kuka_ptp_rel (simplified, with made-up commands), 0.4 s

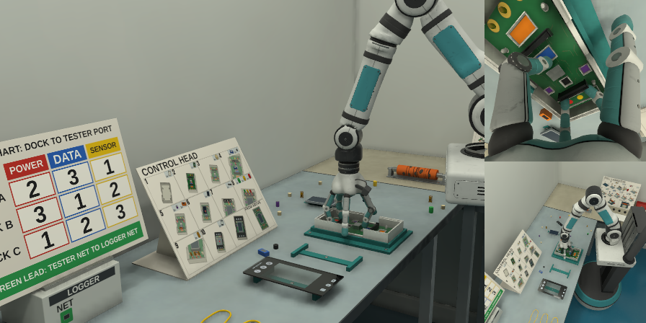R joints 1 28 133 1 21 14, 421 -1 36, -3 1 -100, 96 -28 -3, 74, tips 0 -46 147, 97 -32 142, 26 36 146, -26 36 146, -100 -32 140. Torso joints 700. Base. Camera 180 1541 616, 33 -91 -25, -94 -34 -3

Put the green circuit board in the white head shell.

PTP_REL {A1 0.07, A2 -2.21, A3 0.48, A4 -0.11, A5 1.71, A6 0.04}
GRIP(78.4)
SET_index({index_x 3.3, index_y -0.3, index_z -1.9})
SET_middle({middle_x 0.0, middle_y 0.2, middle_z -0.2})
SET_ring({ring_x -0.7, ring_y 1.3, ring_z -0.1})
SET_little({little_x -3.0, little_y -0.9, little_z -2.7})
